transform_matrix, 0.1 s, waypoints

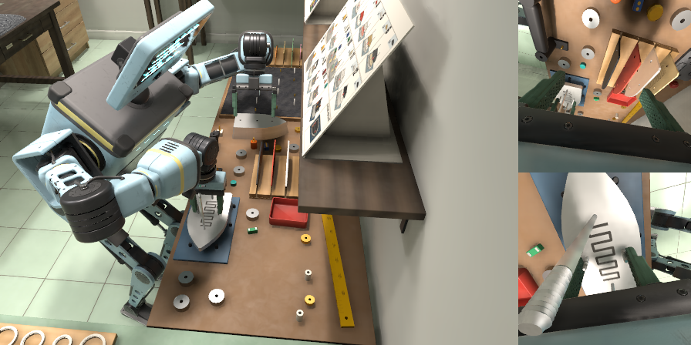R 418 -108 68, -1 0 -100, -95 -31 1, 61. L 415 228 187, 14 -38 -91, 94 34 0, 110. Base. Camera 865 -768 862, -31 70 -65, 92 39 -1
right matrix: 0.306 -0.952 -0.009 0.418 -0.952 -0.306 0.003 -0.108 -0.005 0.007 -1.000 0.068; gripper: 0.061
left matrix: -0.313 0.940 0.139 0.415 0.858 0.342 -0.384 0.228 -0.408 -0.001 -0.913 0.187; gripper: 0.110
base: 0.000 0.000 0.000

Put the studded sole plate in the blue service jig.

right matrix: 0.318 -0.948 -0.006 0.419 -0.948 -0.318 -0.003 -0.108 0.001 0.006 -1.000 0.055; gripper: 0.051
base: 0.000 0.001 -0.001
